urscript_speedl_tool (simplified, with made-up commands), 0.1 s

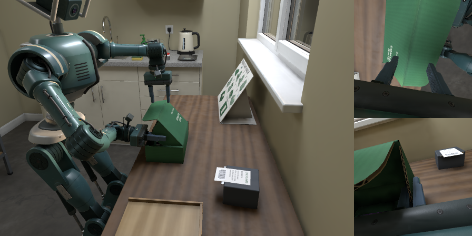R -64 506 931, 99 8 -11, -11 -1 -99, 3. L -78 397 1074, 6 100 0, -99 6 14, 58. Base. Camera 618, -1 41 91, 100 2 0

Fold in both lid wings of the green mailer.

right: speedl(in_tool([0.000, 0.000, 0.000, 0.02, -0.03, 0.01]), a=5)
right: rq_move(213)
left: speedl(in_tool([0.012, -0.002, 0.030, -0.01, -0.02, -0.03]), a=5)
left: rq_move(109)
set_base([0.000, 0.000, 0.00])
